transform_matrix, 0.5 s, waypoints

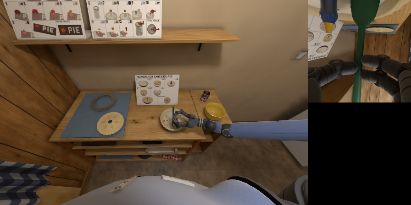R 579 -151 162, 36 92 -13, -93 36 -1, 5, tips 0 -15 159, 15 12 160, -15 12 160. Base. Head 0 49. Camera 133 -9 835, 66 0 -75, 0 -100 -1
matrix: -0.040 -0.933 0.358 0.579 -0.123 0.360 0.925 -0.151 -0.992 -0.007 -0.129 0.162; gripper: 0.005; thumb: 0.000 -0.015 0.159; index: 0.015 0.012 0.160; middle: -0.015 0.012 0.160
base: 0.000 0.000 0.000
head: 0.000 0.848

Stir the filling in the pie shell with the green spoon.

matrix: -0.040 -0.935 0.353 0.622 -0.120 0.355 0.927 -0.212 -0.992 -0.006 -0.126 0.162; gripper: 0.000; thumb: 0.000 0.000 0.147; index: 0.015 0.001 0.155; middle: -0.015 0.001 0.154
head: 0.001 0.847
